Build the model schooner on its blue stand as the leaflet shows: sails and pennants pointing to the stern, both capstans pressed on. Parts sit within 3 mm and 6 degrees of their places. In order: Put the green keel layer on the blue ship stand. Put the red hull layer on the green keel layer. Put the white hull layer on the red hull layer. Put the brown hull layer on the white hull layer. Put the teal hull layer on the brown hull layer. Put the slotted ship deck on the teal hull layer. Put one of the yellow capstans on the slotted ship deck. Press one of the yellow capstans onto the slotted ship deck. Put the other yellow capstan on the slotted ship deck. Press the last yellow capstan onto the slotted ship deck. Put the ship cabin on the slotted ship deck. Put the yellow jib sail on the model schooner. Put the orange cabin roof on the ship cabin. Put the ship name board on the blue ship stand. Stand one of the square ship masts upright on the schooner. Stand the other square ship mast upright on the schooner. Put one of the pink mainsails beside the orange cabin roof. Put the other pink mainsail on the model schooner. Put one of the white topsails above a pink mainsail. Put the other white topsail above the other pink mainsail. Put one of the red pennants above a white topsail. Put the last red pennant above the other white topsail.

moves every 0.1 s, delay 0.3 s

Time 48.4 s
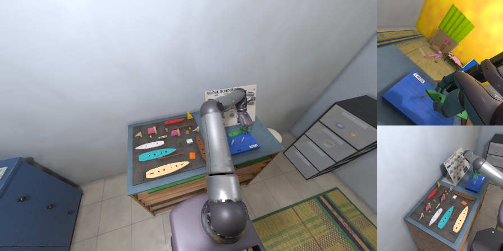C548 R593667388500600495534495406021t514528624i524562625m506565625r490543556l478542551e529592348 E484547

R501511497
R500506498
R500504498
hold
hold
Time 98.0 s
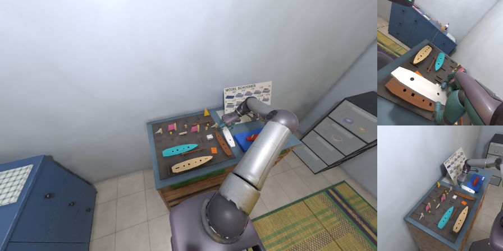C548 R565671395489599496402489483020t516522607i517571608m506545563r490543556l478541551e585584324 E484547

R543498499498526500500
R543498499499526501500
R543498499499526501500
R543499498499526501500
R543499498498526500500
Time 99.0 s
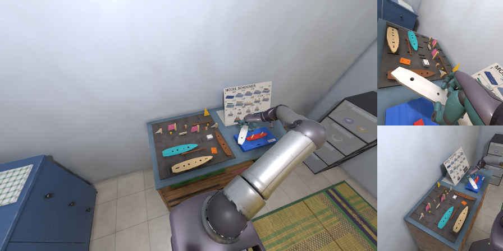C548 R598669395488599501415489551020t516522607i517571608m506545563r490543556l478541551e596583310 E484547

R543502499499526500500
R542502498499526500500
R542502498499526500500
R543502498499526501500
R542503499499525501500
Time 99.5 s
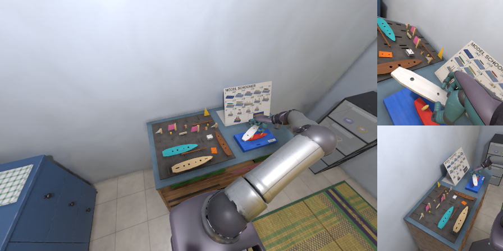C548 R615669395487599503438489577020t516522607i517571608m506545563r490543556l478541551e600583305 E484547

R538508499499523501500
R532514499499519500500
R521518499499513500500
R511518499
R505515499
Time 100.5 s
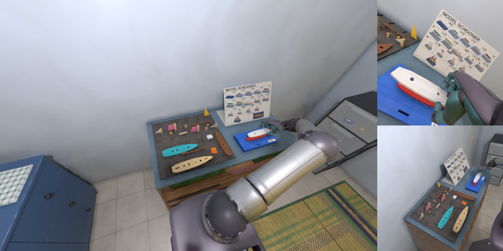C548 R633676396488599506472491596020t516522607i517571608m506545563r490543556l478541551e603587303 E484547

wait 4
R501501498
hold
hold
R501503500500500501500
R502504502500500502500
R502505504500500503500
R502505504500499503500
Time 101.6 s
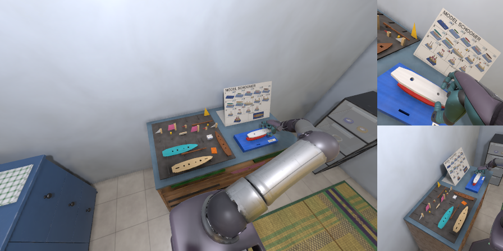C548 R633677396488599506472491596020t516522607i517571608m506545563r490543556l478541551e603588303 E484547

R502505503
R502506502500499502500
R501508501
R501510500
R500514499
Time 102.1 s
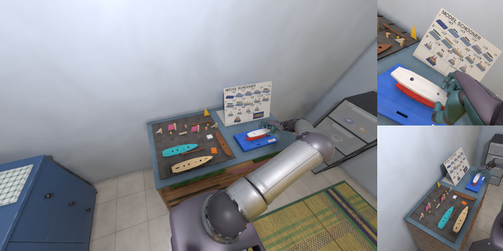C548 R633678397485599506471490595020t516522607i517571608m506545563r490543556l478541551e603592305 E484547

R500519498t502514495
R500523498
R501523499
R501520499
R501515499
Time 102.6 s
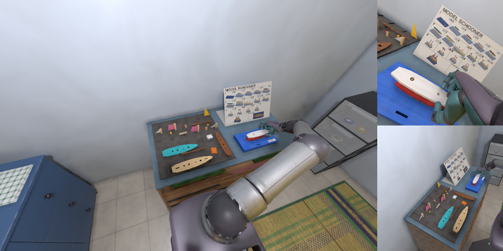C548 R633683398484599506471490595020t517522607i517571608m506545563r490543556l478541551e604596306 E484547

R500510498
hold
hold
hold
hold
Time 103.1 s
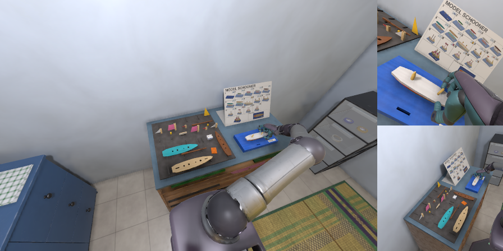C548 R633689398484599506471490595020t517522607i517571608m506545563r490543556l478541551e604600307 E484547

R501500498t500507498i501492497
Rt500499500i500499500
R501498499t500498500i500502500
R501496499t498495501i500505500
R500493499t499492502i499509501m500499503r500499502l500499502
R500490499t499494501i499507501m500499506r500497503l500499504
R500488498t500497500i499503500m500500507r500499505l500499503
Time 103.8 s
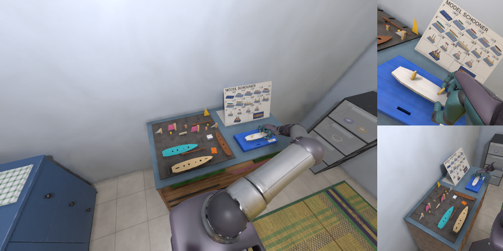C548 R633689398484599506471490595022t517521607i517572608m506545563r490543556l478541551e604600307 E484547

R500488498m500500506r500499503l501499505
Rm500500505r500500502
Rm500500504r500500502l501499504
R501499499r500500502l500500502
Rr500500502
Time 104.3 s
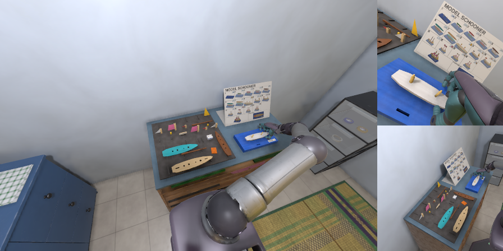C548 R633685398484599506471490595032t516515608i516579609m506544571r490541561l478540556e604597306 E484547

Rr500500502l500500501
Rr500500502
hold
Rt500498503i500503505m500500504
Rt502492511i502512513m499502521r500500501
Rt500483515i504520515m498522542
Rt499477511i505522509m500555545
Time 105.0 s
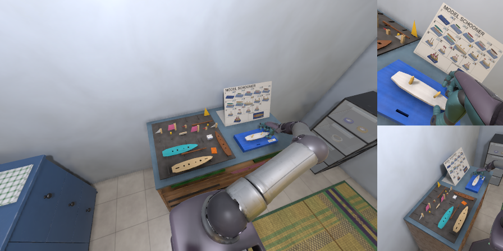C548 R633684398484599506471490595032t516515608i516579609m506544574r490541565l478539560e604596306 E484547

Rt499483504i505510503m501553528
Rt499491500i505502501m502535509r500499501
Rt499497499i503501500m501517499
hold
R500500498t500506501i500494500m500496499
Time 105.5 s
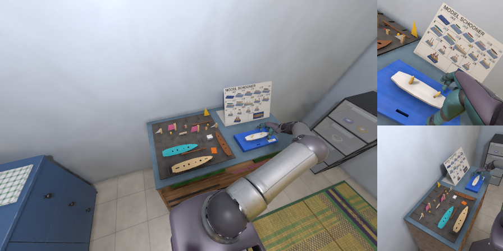C548 R633684398484599506471490595094t516490624i521604625m506595626r490541565l478539560e604596306 E484547

R500494498t500515502i500488501m500488500
R500487499t500514501i500488500m500488500
R501480499t500510500i500489500m500488500
R501477499t500506500i500490500m500489500
R501478498t500507500i500496500m500495500
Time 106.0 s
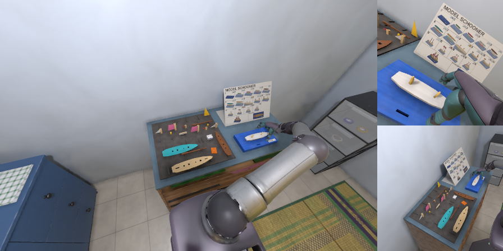C548 R633683398484599506471490595082t515498625i523595626m506596625r490540566l479539560e604595306 E484547

R500483498t500503500i500496500m500496500
R500490498t500503500
Rt500501500i500499500
R501499499t500510499i500496499m500495499r500501498l500500498
R501500499t500502500i500498500m500498500r500500499l501500500
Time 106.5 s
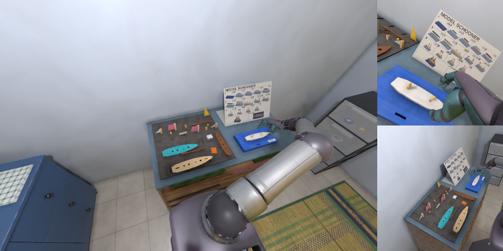C548 R633676398484599506471490595061t515509625i523585626m506585625r490540566l479539560e603591305 E484547

Rt500510499i500495500m500495499r500500498l500500498
Rt500496500i500502500m500503500r500500501l500500501
Rl500500501
B500492500
B500478500
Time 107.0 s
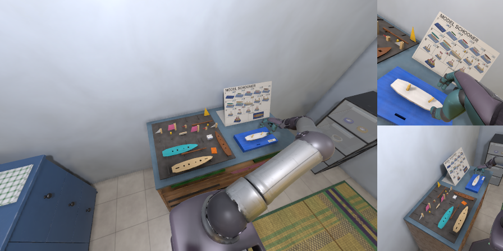C548 R633674398484599506471490595048t515516624i523579625m506579625r490540565l479539558e602590305 E484547

B500463500
B500452500
B500446500
B500447500
B500454499
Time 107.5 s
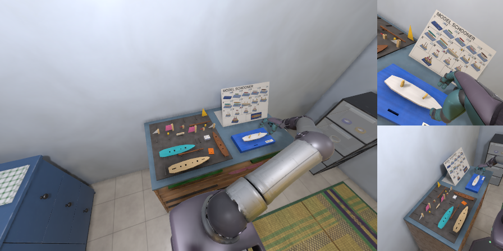C548 R633674399484599506471490595057t515511624i523583625m506583625r490540566l479539560e605590307 E484547

B500466499
B500480500
hold
hold
hold
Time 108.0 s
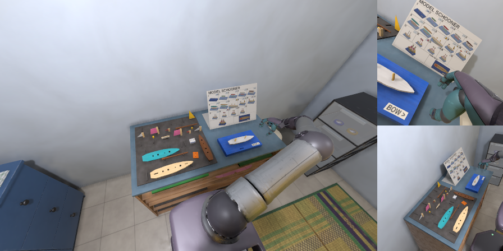C548 R632675398484599505471490595057t515511624i523583625m506583625r490540566l479539560e600590306 E484547

hold
hold
hold
hold
hold
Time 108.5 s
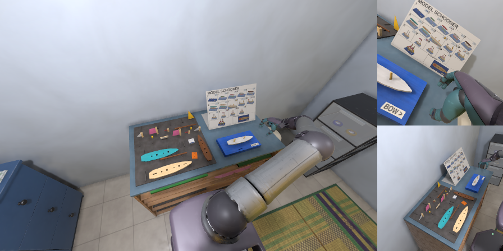C548 R633674399484599506471490595057t515511624i523583625m506583625r490540566l479539560e601590306 E484547

R489498496500496500500
R479496494501492500500
R463494490501486499500
R451492487502481499500
R442492485502477499500
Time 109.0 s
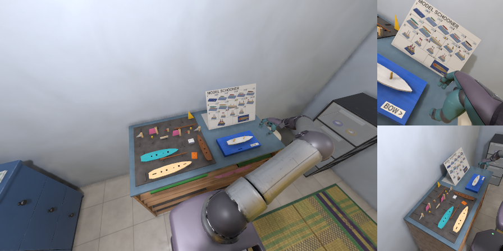C548 R630674398484599505468490594057t515511624i523583625m506583625r490540566l479539560e601589306 E484547

R439493483501475500500
R437494483501475500500
R436495483501475500500
R436496484502475499500
R436498483502474499500
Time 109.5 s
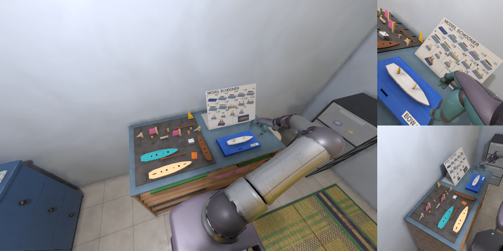C548 R609671393484599502442489581057t515511624i523583625m506583625r490540566l479539560e598580303 E484547

R436499483502474500500
R436501483501474500500
R436501484501475500500
R436503484501475499500
R437504483502475499500
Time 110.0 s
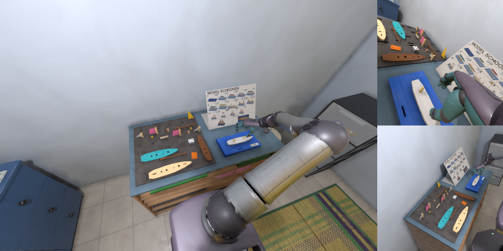C548 R585670387485599499418488556057t515511624i523583625m506583625r490540566l479539560e595573303 E484547

R436505483502474499500
R437507483502475500500
R436508483501474500500
R436510483501475500500
R436511483501475499500
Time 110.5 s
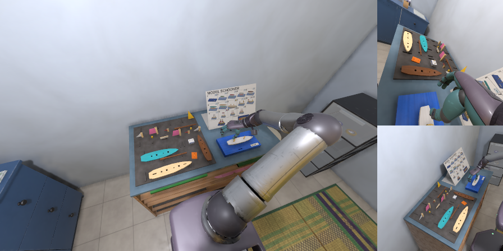C548 R560672381487599497404488525057t515511624i523583625m506583625r490540566l479539560e590570307 E484547

R436512483502475499500
R438514484502475499500
R447519485501478500500
R457524488501483500500
R473525492
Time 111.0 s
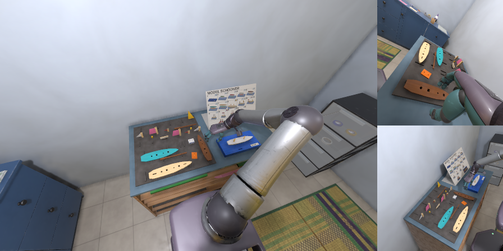C548 R535676375490599494401489490057t515511624i523583625m506583625r490540566l479539560e583570316 E484547

R486522495501495500500
R495516497
R499510498500499500500
R500507499
R500504499
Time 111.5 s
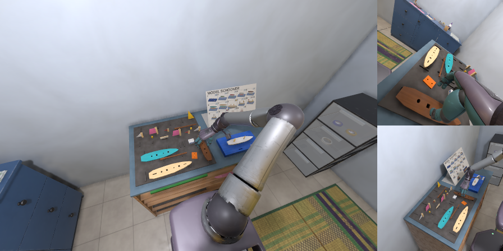C548 R524685372491599494404490475057t515511624i523583625m506583625r490540566l479539560e579576323 E484547

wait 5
R499500499
hold
hold
R504506504500498500500
R508512508500496500500
R509518509500496500500
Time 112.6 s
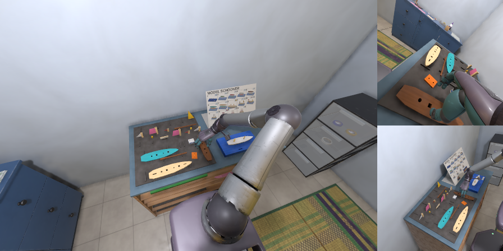C548 R524686372491599493404490475057t515511624i523583625m506583625r490540566l479539560e579577324 E484547

R507521507500497500500
R504519503
R502515501
R501510499
hold
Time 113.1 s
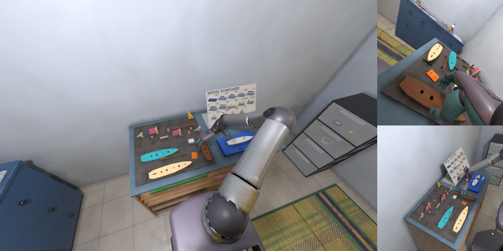C548 R527692375491599493405489471057t515511624i523583625m506583625r490540566l479539560e579582327 E484547

R500502499
hold
hold
Rt500506500i500495500m500496500
hold
Ri500495500m500496500
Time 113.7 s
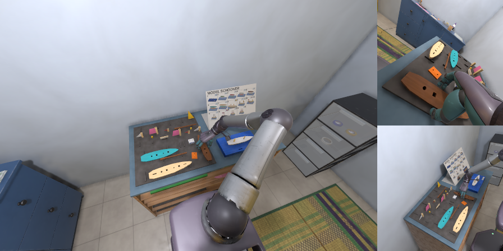C548 R527695375491599493405490471057t515511624i523583625m506583625r490540566l479539560e579585328 E484547

Rt500504500i500495500m500496500
Rt500499500m500496500
Ri500501500m500496500
Rt500507499i500498500m500499500
Rt501520497i500492499m500495499r500500497l500500498
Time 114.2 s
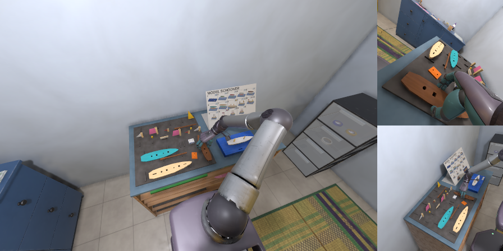C548 R527695375491599493405490471047t515515625i523576625m506577625r490540566l479539560e579585328 E484547

Rt502531493i499486498m500489497l501500497
Rt503531492i499484497m500486496r500500497
Ri498483497m499484496r500500497l501501497
R500499498t503527493i498484497m499486496
R500498498t502522494i499487497m499489497r500500497l500500498
R501498499t502514497i500493499m500494499r500500497l500500498
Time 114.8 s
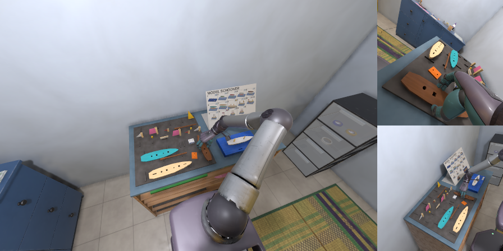C548 R527695375491599493405490471042t515519624i524576625m507576625r490540563l479539557e579585328 E484547

R501495499t501509498i500496499m500497499l500500498
R500493499t501506499i500498500m500499500r500501497l500501498
R499491499t501503499i500499500m500500501l500501498
R499492499t501501500i499500500m500501501r499501499l500501499
R500493499t501500500r499501501l500500501
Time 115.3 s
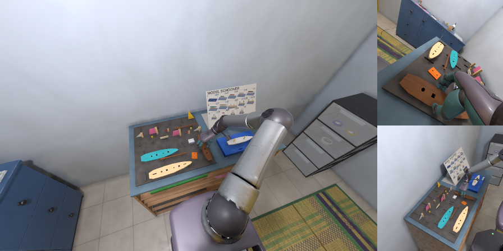C548 R527693375491599493405490471036t515522624i524573625m506574624r491540559l479540553e579583328 E484547

Rt500499500r499501502l500499502
Rt500499500r500500503l500499503
Ri501500500m500499500r500498505l501498504
Rr501497504l501498504
Rr500498503
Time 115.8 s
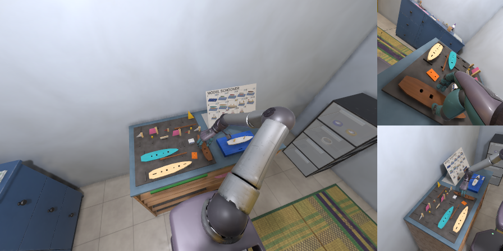C548 R527690375491599493405490471038t515521624i523574625m506575625r490542559l478540553e579582327 E484547

Rr500500502l500500502
hold
Rr500501501
Rr500501501l500501501
Rr500501501
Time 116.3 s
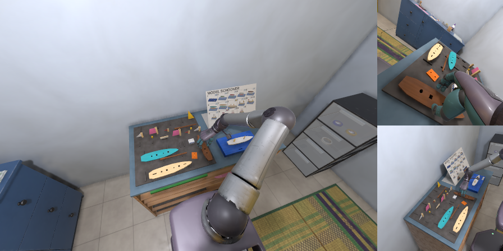C548 R527690375491599493405490471038t515521624i524573625m506574625r490540565l479539559e579582327 E484547

Rr500500501
Rr500500501
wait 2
R502491499501502501500
R506482499501504501500
R515476500501510502500
R523476501501516502500
R529478503501521503500
R532480503501524503500
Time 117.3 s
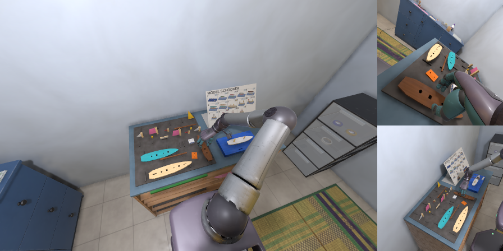C548 R528687376491599494404489473038t515521624i524573625m506574625r490540566l478539560e581579324 E484547

R533481503501525503500
R533482503501525503500
R533483503501524503500
R533485503501524503500e509492481
R533486503501524503500
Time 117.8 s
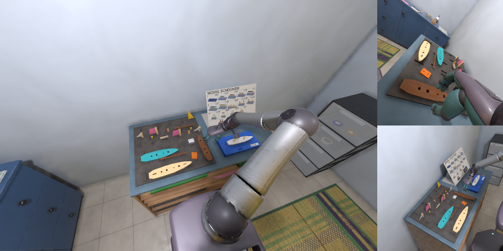C548 R539679377486599498401486501038t515521624i524573625m506574625r490540566l478539560e588573312 E484547

R534487503501525503500
R533488503501525503500
R533489503501525503500
R533490503501525503500
R533491502501525503500
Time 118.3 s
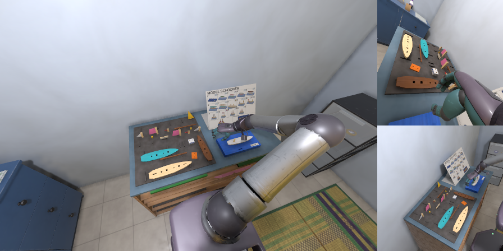C548 R552673380482598505408482534038t515521624i524573625m506574625r490540566l478539560e592568301 E484547

R533492503501524503500
R532493503501524503500
R532494503501524503500
R532496502501525503500
R532497502501525502500
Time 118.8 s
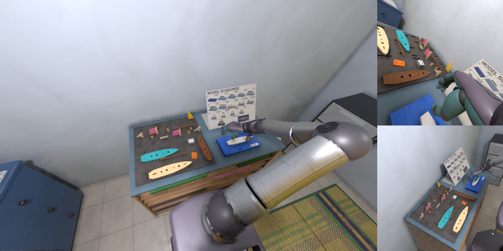C548 R565669382481597512425478562038t515521624i524573625m506574625r490540566l478539560e596567291 E484547

R532498502501525502500
R532499503501524502500
R531501503501524503500
R527508502501521503500
R522514501501517502500
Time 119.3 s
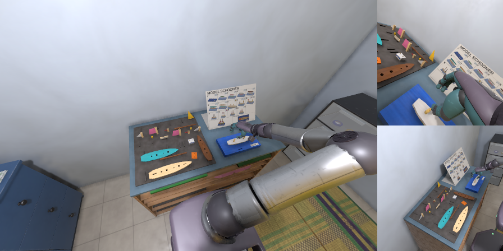C548 R578667384483597519450474583038t515520624i524573625m506574625r490540566l478539560e598566283 E484547

R514518500501511501500
R507517500
R502514499
R500510499500501500500
R500507498
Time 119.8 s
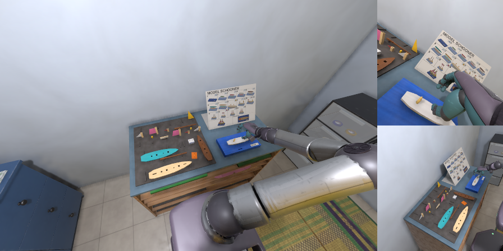C548 R587671385485596524473472592038t515520624i524573625m506574625r490540566l478539560e603572279 E484547

hold
hold
hold
hold
R495501497500496499500t500491500i500508500m500508500
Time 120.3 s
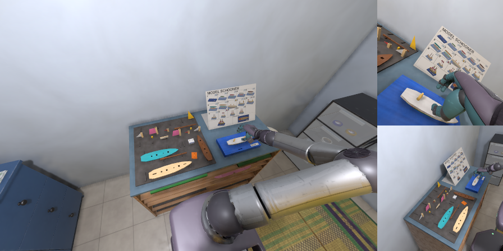C548 R588674385485596524474472593038t515520624i524573625m506574625r490540566l478539560e605575279 E484547

R490502495500492499500
R483502493500486498500i500507500
R477502491500482498500
R473503489500479498500m500501500
R471503488499477498500e490496528
R470503488499476498500e489496529
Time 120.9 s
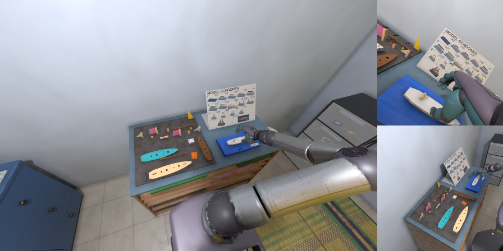C548 R585675384484596523465473590054t515512624i524581625m506581625r490540566l478539560e604574281 E484547

R470503488499475498500
R470503488499475498500
R470503488500475498500
R469503488500476497500
R470503488500476497500
